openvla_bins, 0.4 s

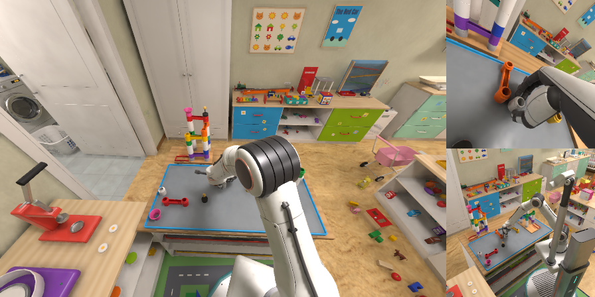R 1 214 959, 0 74 68, 37 -63 68, 37, tips 21 37 176, 34 95 178, 9 96 178, -14 57 94, -30 55 85. Base. Camera 1633, 0 -74 -68

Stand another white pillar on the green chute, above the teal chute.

128 130 129 128 128 128 30 129 129 127 127 129 127 128 128 127 128 128 125 129 129 125 128 128 128
